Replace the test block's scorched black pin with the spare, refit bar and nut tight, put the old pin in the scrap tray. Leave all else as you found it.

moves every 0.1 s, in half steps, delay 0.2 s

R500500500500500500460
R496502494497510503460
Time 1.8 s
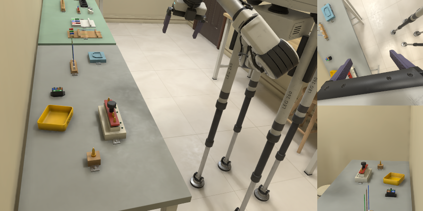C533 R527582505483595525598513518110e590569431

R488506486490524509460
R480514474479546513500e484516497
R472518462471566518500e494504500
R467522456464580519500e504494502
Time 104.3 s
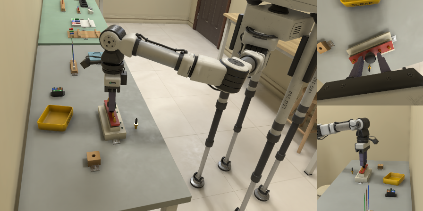C533 R473630444500600500470500595039e562587437

R500500500500384500500
R500500500500382500500
R500500500498384499500e502492501
R500500500498384499500
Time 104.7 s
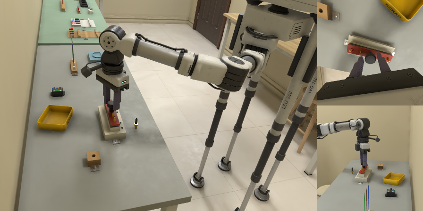C533 R473630444500600500413500550039e563587437

R499498502498382499500e497490503
R500500500500382500500
R500500500500384500500e502492501
R500500500500384500500
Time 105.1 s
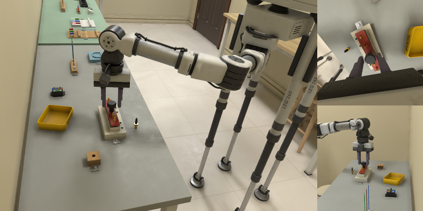C533 R473630444500600500406500465039e563585437

R500500500498384499500e499492502
R500502500498384499500
R500500500500384500500e502488501
R500500500500384500500
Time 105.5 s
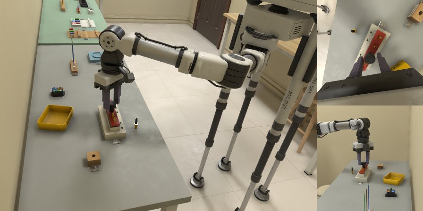C533 R473630444500600500477500403039e563584437

R502498501500382500500e502488501
R500500500500382500500
R500500500498384499500e501488503
R500500500498384499500
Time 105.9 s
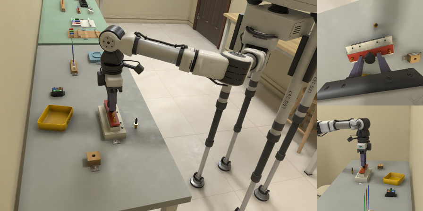C533 R473630444500600500551500414039e564582437

R500500500500384500500e499490502
R500500500500384500500
R500500500500382500500e506484502
R500500500500382500500
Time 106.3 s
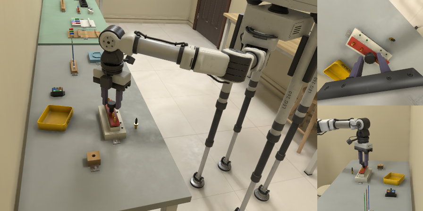C533 R473630444500600500599500484039e564579438

R501500498498384499461e503484503
R500500500498384499500
R500500500500392500500e501488503
R500500500500432500500
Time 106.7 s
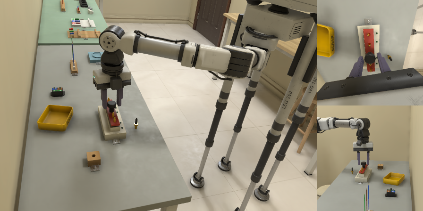C533 R473630444500600500568500573039e564576439

R500500500500474500500
hold
hold
R500502500500550500500e500502500
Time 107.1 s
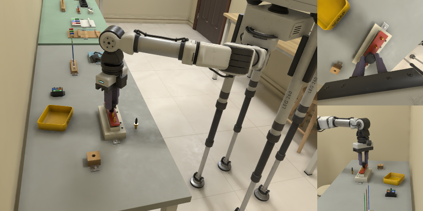C533 R473630444500600500542500591028e564575439

R500500500500596500500
R500500500500614500500
R500500500502614501500e500514496
R500500500502614501500
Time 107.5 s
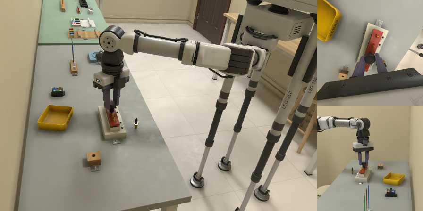C533 R473630444500600500578500563028e564577438

R500500500502614501500e499510497
R500500500502616501500
R500500500502616501500e499512497
R502500501502614501500
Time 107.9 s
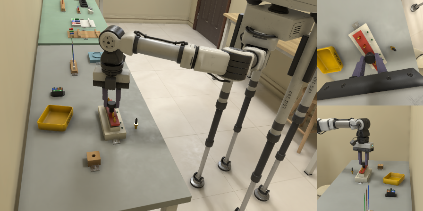C533 R473630444500600500598500482028e564580438

R502500501502614501500e499510497
R502500501503614499500
R502500501503614499500e498508499
R502500501503616499500
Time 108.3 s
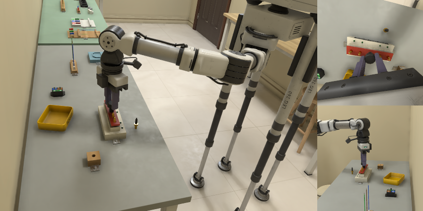C533 R473630444500600499550499414028e563582438

R503500499503612499500e501508498
R503500499503590499500
R503500499503566499500
R501500498503544499500
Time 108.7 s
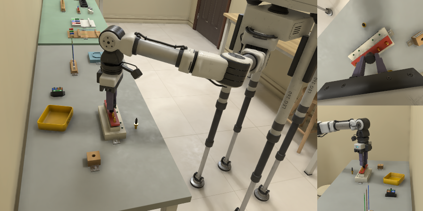C533 R473630444500600499466499406028e563584437

R501500498500530500500
R501500498500522500500
R501500498500520500500e504494500
R501500498500522500500
